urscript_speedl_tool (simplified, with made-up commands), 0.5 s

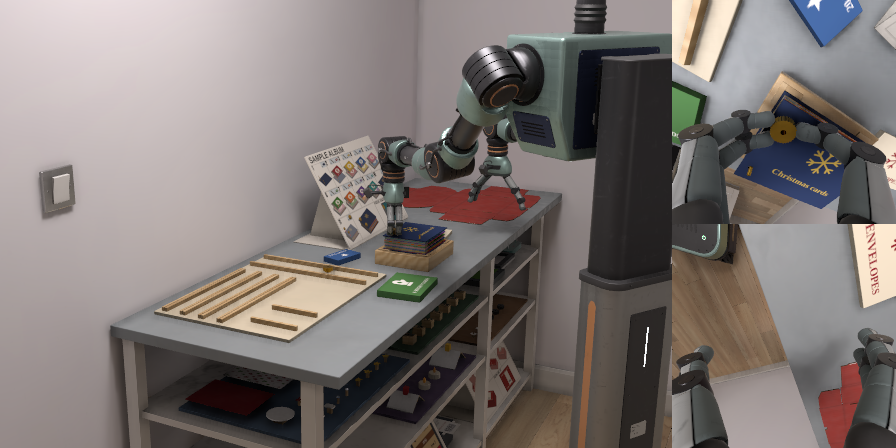R 476 623 2507, 3 100 2, -74 1 67, 126, tips 0 -86 139, 12 85 140, -12 85 140. L 154 655 2297, 0 100 0, -3 0 100, 19, tips 0 20 130, 12 -17 131, -12 -17 131. Base. Camera 741, 0 26 96, 100 0 0

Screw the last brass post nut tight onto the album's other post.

right: speedl(in_tool([0.000, 0.000, 0.000, 0.00, 0.00, 0.00]), a=5)
right: rq_move(0)
right: set_thumb([0.000, 0.000, 0.000])
right: set_index([0.000, 0.000, 0.000])
right: set_middle([0.000, 0.000, 0.000])
left: speedl(in_tool([0.000, -0.001, 0.001, 0.00, 0.00, 1.99]), a=5)
left: rq_move(251)
left: set_thumb([0.000, -0.007, -0.006])
left: set_index([0.000, 0.006, -0.005])
left: set_middle([0.000, 0.007, -0.006])
set_base([0.000, 0.000, 0.000])
